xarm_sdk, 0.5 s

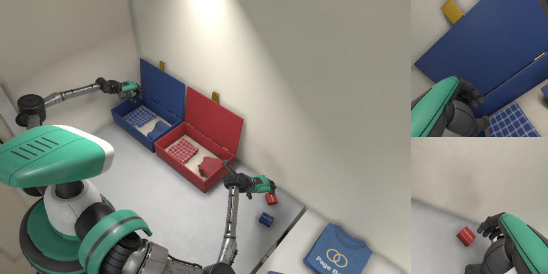R 610 -307 113, 13 -5 -99, 93 -34 14, 63, tips 15 8 125, 21 86 126, 4 86 125, -12 87 121, -27 89 109. L 630 489 145, 25 0 -97, -97 2 -25, 23, tips 15 -28 124, 21 -65 125, 4 -66 126, -13 -66 121, -27 -68 110. Base. Camera -59 -652 1205, 50 47 -73, 68 -73 -1
right.set_servo_cartesian([609.9, -307.2, 112.8, 172.0, 0.0, 69.7])
right.set_gripper_position(561)
right.move_thumb(14.8, 7.9, 124.6)
right.move_index(20.8, 86.2, 125.7)
right.move_middle(4.1, 86.2, 125.4)
right.move_ring(-12.2, 87.3, 121.4)
right.move_little(-27.5, 89.0, 109.3)
left.set_servo_cartesian([630.0, 488.6, 145.4, -165.6, 0.1, -90.9])
left.set_gripper_position(200)
left.move_thumb(15.0, -28.1, 124.2)
left.move_index(21.2, -65.5, 125.2)
left.move_middle(3.7, -65.7, 125.6)
left.move_ring(-12.6, -66.0, 121.5)
left.move_little(-27.5, -68.1, 109.5)
base.move(0.0, 0.0, 0.0)

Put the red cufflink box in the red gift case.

right.set_servo_cartesian([658.3, -320.5, 84.8, 177.2, -0.2, 57.3])
right.set_gripper_position(564)
right.move_thumb(15.0, 7.8, 124.4)
right.move_index(20.8, 85.7, 125.2)
right.move_middle(4.1, 86.4, 125.4)
right.move_ring(-12.2, 87.1, 121.4)
right.move_little(-27.4, 88.8, 109.3)
left.set_servo_cartesian([630.0, 488.6, 145.4, -165.5, 0.0, -90.9])
left.set_gripper_position(205)
left.move_thumb(14.7, -27.9, 124.5)
left.move_ring(-12.7, -66.2, 121.6)
left.move_little(-27.5, -68.2, 109.5)
base.move(0.2, 0.0, 0.0)
